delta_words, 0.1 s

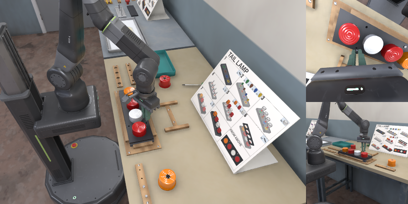R -28 685 638, 0 100 0, -68 0 73, 8. Base. Camera 760, 0 69 73, 100 0 0

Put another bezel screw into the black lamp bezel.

R down 2 near 1 tipaway 0 close 7 B500500500
